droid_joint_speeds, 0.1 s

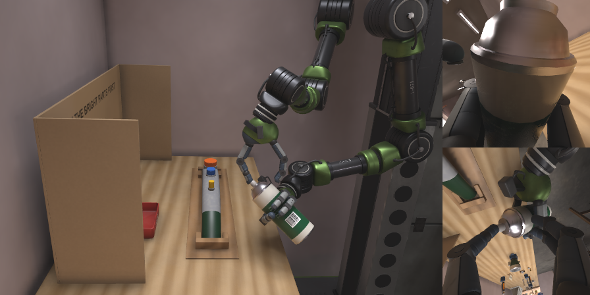R joints -61 42 68 -25 -87 -108, 418 369 215, -12 27 -96, -98 15 16, 54, tips 0 -38 145, 12 33 146, -12 33 147. L joints 6 -25 104 -76 -40 124, 400 448 159, 31 92 25, 64 -1 -77, 5, tips 0 12 142, 12 -10 143, -12 -10 143. Torso joints 732. Base. Camera 589 1213 609, -6 -93 -35, -100 6 4

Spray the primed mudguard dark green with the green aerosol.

[0.07, -0.18, 0.45, 0.05, -0.16, -0.12, 0.69, 0.000, 0.013, 0.000, 0.000, 0.000, 0.000, 0.000, 0.000, 0.000, -0.33, -0.03, 0.16, 0.08, -0.35, -0.05, 1.00, 0.000, 0.000, 0.000, 0.000, 0.000, 0.000, 0.000, 0.000, 0.000, 0.000, 0.000, 0.000, 0.00]
